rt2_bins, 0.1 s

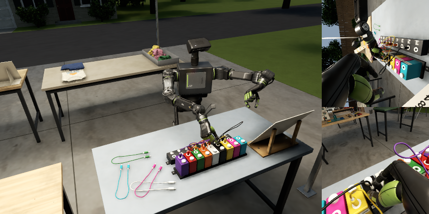R 760 7 124, 29 63 -72, 91 -42 0, 0, tips 17 36 124, 16 57 126, 6 45 63, -10 43 56, -22 42 51. L 630 243 277, 71 -9 -70, 13 99 0, 13, tips 15 -27 124, 15 -67 125, 6 -44 74, -10 -40 66, -22 -39 60. Base. Camera 1755 -349 935, -87 3 -49, 5 100 -4

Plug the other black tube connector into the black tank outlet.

0 128 128 127 128 128 128 255 128 128 128 128 128 128 128 128 128 128 128 128 128 128 128 128 128 128 128 128 128 220 128 128 128 128 128 128 128 128 128 128 128 128 128 128 128 128 128 128
